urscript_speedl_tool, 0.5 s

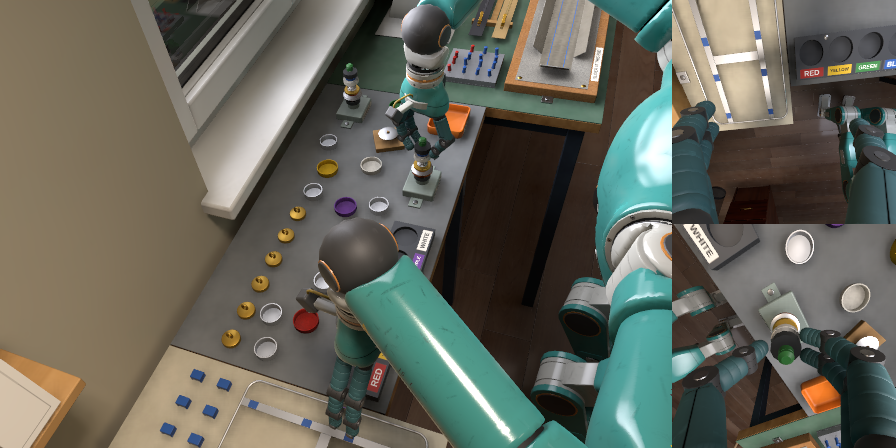R 82 725 772, 0 100 0, -70 0 72, 30, tips 0 -24 145, 12 23 146, -12 23 147. L -24 659 311, 0 100 0, 50 0 86, 126, tips 0 75 145, 12 -74 147, -12 -74 147. Base. Camera 834, -8 77 64, 99 11 0

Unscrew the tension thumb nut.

speedl(in_tool([0.004, 0.001, 0.001, 0.01, 0.00, 2.07]), a=5) # right
rq_move(194) # right
set_thumb([0.000, 0.000, 0.000]) # right
set_index([0.000, 0.000, 0.000]) # right
set_middle([0.000, 0.000, 0.000]) # right
speedl(in_tool([0.000, 0.000, 0.000, 0.00, 0.00, 0.00]), a=5) # left
rq_move(0) # left
set_thumb([0.000, 0.000, 0.000]) # left
set_index([0.000, 0.000, 0.000]) # left
set_middle([0.000, 0.000, 0.000]) # left
set_base([0.000, 0.000, 0.000])
